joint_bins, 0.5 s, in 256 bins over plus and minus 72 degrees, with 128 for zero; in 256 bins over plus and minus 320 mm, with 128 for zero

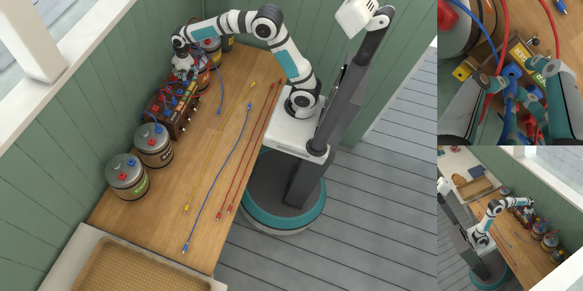R joints -1 30 91 -2 55 -82, 652 2 233, 6 -3 -100, 10 99 -2, 10, tips 0 -15 146, 45 -15 151, 7 11 146, -6 9 146, -72 -23 154. Torso joints 667. Base. Camera 66 958 1395, 20 -47 -86, -92 -38 0

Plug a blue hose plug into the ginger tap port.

128 130 129 128 125 128 12 128 128 128 128 128 128 128 128 128 128 128 128 128 128 128 128 128 128 128
